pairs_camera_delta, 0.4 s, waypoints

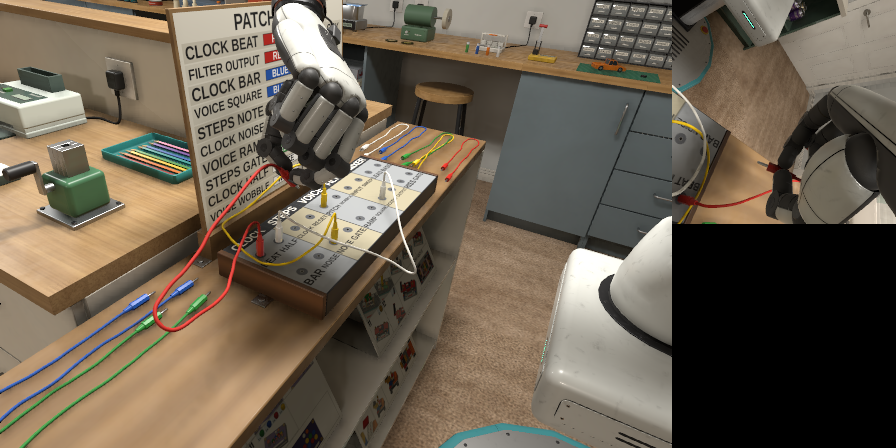R -62 -52 542, -46 87 15, 71 46 -53, 0, tips 25 52 154, 27 77 157, 9 64 90, -15 61 80, -31 59 72. Base. Camera 421, 6 -86 -51

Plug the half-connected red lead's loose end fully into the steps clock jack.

position x=-9 y=-43 z=+73 rotation rx=-8.0 ry=+11.8 rz=+24.4 grip=+1 thumb thumb_x=+1 thumb_y=+9 thumb_z=-4 index index_x=+1 index_y=-8 index_z=-5 middle middle_x=+0 middle_y=+0 middle_z=+0 ring ring_x=+0 ring_y=+0 ring_z=+0 little little_x=+1 little_y=+0 little_z=+0
